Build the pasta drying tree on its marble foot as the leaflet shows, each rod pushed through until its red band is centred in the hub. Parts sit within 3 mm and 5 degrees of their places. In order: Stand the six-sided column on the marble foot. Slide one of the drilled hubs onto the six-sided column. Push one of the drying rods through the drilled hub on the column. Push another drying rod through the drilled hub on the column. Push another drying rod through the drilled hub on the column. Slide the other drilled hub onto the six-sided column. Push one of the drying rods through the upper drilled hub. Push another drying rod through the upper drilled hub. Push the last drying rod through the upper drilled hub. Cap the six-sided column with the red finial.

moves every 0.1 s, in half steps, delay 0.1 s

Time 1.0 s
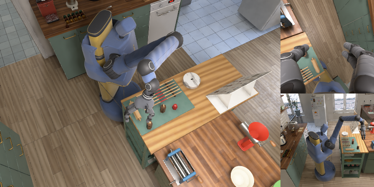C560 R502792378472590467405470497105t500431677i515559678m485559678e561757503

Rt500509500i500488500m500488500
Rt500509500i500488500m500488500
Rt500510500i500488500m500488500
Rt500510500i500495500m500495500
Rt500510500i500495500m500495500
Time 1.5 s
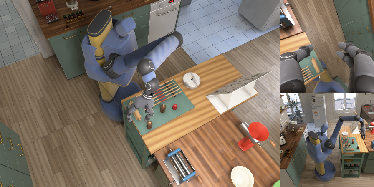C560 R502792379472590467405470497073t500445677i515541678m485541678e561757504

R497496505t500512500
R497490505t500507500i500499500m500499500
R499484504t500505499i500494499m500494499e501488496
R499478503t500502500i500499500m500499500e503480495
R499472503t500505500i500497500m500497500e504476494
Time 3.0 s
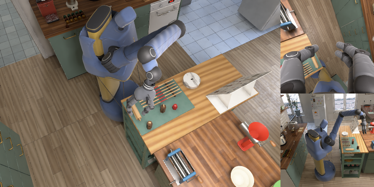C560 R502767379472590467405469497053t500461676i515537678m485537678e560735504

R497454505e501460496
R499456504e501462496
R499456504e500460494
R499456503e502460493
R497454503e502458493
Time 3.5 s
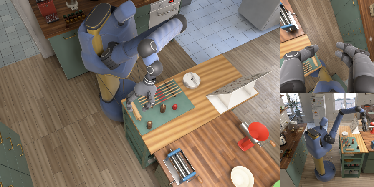C560 R502756379472590467405470497053t500461676i515537678m485537678e560723504

R497452505e500458494
R497456505e503462495
R499456503e501460496
R499456503e500460494
R499456504e500462494
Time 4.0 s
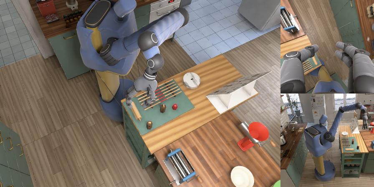C560 R502744379472590467405469497053t500461676i515537678m485537678e560712504

R497460505e503464495
R497456505e502462493
R499456504e502460493
R499456503e502460493
R499454503e500458494
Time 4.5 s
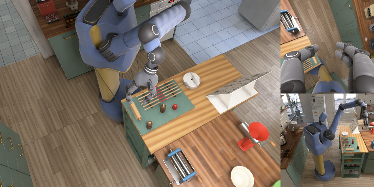C560 R502733379472590467405470497053t500461676i515537678m485537678e561701504

R497456503e500460494
R497458505e503462495
R497456505e503460495
R499452504e502458493
R499450504e500456494
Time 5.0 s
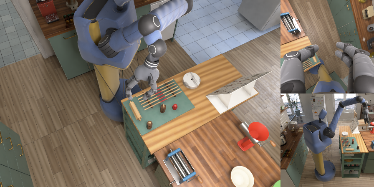C560 R502722379472590467405469497053t500461676i515537678m485537678e561690504

R497452505e500458494
R497454503e500460494
R499458503e502462493
R499456504e502460493
R497456505e503460495
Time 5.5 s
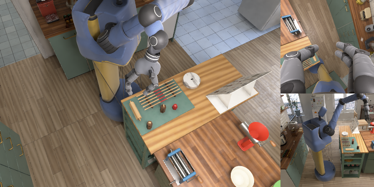C560 R502711379472590467405469497053t500461676i515537678m485537678e561678504

R497454505e500458494
R497454505e500460494
R497456505e500460494
R499456503e502460493
R499458503e504462492
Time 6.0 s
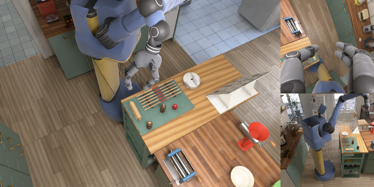C560 R502699379472590467405470497053t500461676i515537678m485537678e561667504

R497466505e506466494
R497472505e506472494
R499478504e502480493
R499484504e500490494
hold
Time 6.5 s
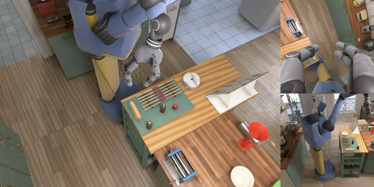C560 R502692379472590467405470497053t500461676i515537678m485537678e561658504

hold
hold
B497500497
B487502488
B473504475
B460506462
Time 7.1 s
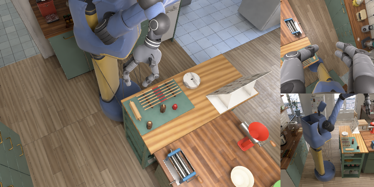C560 R499692378471590467405469498053t500461676i515537678m485537678e558658504

B449508453
B443509447
B444509447
B448509451
B456507459
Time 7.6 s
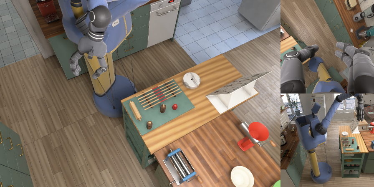C560 R439691391467590472406470515053t500461676i515537678m485537678e523657502

B468504470
B483502484
hold
hold
hold
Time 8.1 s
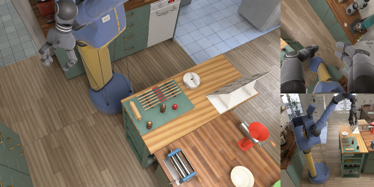C560 R412692400465590475407470523053t500461676i515537678m485537678e504658504

hold
hold
hold
hold
hold
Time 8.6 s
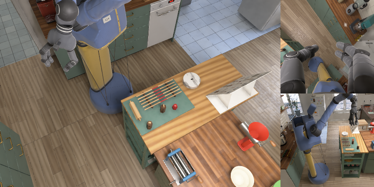C560 R412692400464590475408470523053t500461676i515537678m485537678e504658504

R503498501
hold
R496496508
R494496508497502499500
R494496508497504499500
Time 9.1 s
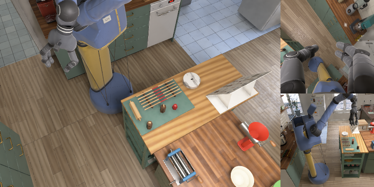C560 R413692399464590476408469523053t500461676i515537678m485537678e504658504

R494498506497504499500
R494498506496504499500
R494500506496506499500
R492498507496508499500
R488498508494508500500e506512487
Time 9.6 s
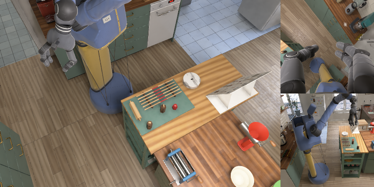C560 R411692400464590474408471528053t500461676i515537678m485537678e505658504

R487498511493510498500e508516487
R487500511493510498500
R485500511491512499500
R483498512489512499500
R483498514489514499500e509516489
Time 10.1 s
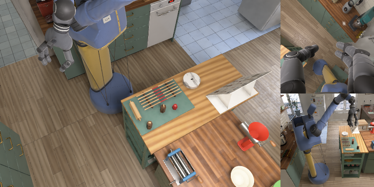C560 R408693401463589472411475538053t500461676i515537678m485537678e507661503

R481498514489514497500e510518484
R479498513489516497500
R477498514489516497500
R476498516487518498500e512520490
R476498518485518499500e515524489
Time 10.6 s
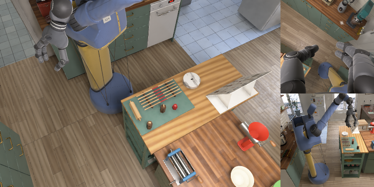C560 R403693403461587468417482552053t500461676i515537678m485537678e509664502

R476498518485518499500e515524489
R475496521482520497500e513524489
R473496521482520497500e513526489
R472494524482520497500e513526489
R472494524480522498500e515526489
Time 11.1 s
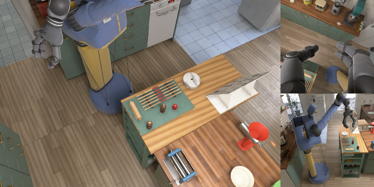C560 R396693407458583463427493568053t500461676i515537678m485537678e512669501

R472496524480522498500e517530488
R472494524481520500500e515530489
R472496524481520500500e515532487
R474494523481520500500e517532486
R474494523481520500500e516534484
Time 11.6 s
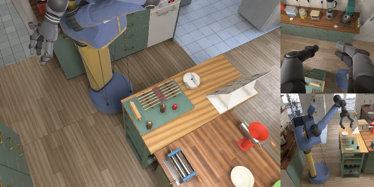C560 R388692412452576457441508580053t500461676i515537678m485537678e516675499

R475492521482520502500e516538484
R475492521484520503500e515538482
R477492520485518505500e515540481
R478492517485516505500e515540481
R480492515487516506500e514542479
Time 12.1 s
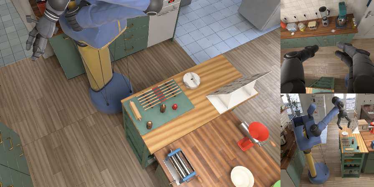C560 R382691416443569454456522587053t500461676i515537678m485537678e519683496

R481492512490514507500e512542477
R482492510490514509500e514548477
R483490507490512509500e510548474
R485490505493512511500
R485490505493512511500
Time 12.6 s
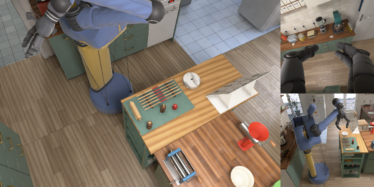C560 R376689418434560455466528589053t500461676i515537678m485537678e522693491

R486488502495512512500
R488488502496510514500
R489488499496510514500
R491488497496510514500e504558465
R492486496499510515500
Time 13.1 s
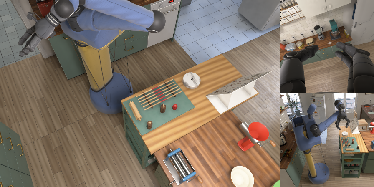C560 R373687418423550460472529591053t500461676i515537678m485537678e524705485

R492486496499510515500
R494484496499510515500
R494484496497510518500
R494484496497510518500
R498484494497508518500
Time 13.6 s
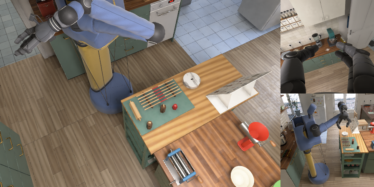C560 R371683415414539467476527593053t500461676i515537678m485537678e525719477

R500482494497508518500
R500480494497508518500e493570466
R502480493498508520500e490572468
R504480492498508520500e491572471
R506480494496508520500
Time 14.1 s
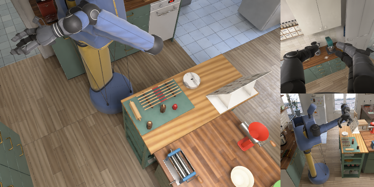C560 R370679413407524473479525595053t500461676i515537678m485537678e524734470

R508480493496508520500
R512480492497506522500
R514478491497506522500
R516478491497506522500
R518478490497506522500
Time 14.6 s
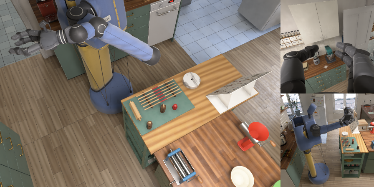C560 R373674409402505479481524595053t500461676i515537678m485537678e521752464

R520478489497504524500
R524478488495504525500
R525480488495504525500
R529482486497504524500e469584481
R533482485497504524500
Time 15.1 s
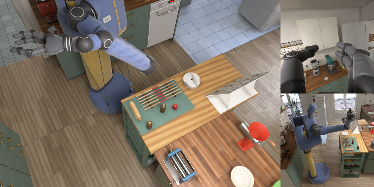C560 R379668405403484484480523595053t500461676i515537678m485537678e516770460

R535482485496502527500
R539484485496502527500
R541486485496502527500
R543488484496500527500
R545490483496500527500
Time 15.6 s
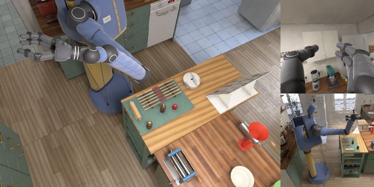C560 R389664400409462487478521595053t500461676i515537678m485537678e507790457

R546490485496500527500e450580489
R548494487496498527500e446580488
R549496489494498527500e442578489
R548498491493498525500e438574488
R546498498491496526500e433572488
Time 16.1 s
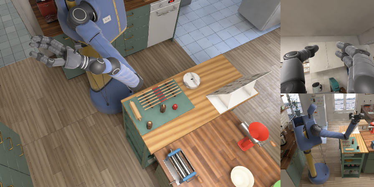C560 R402662394420441488472518594053t500461676i515537678m485537678e495810455

R543498503491496524500e428570485
R542498507488496523500e420566479
R540498513486494521500e413562477
R540500519486492521500e407560477
R537500524486492521500e400556475
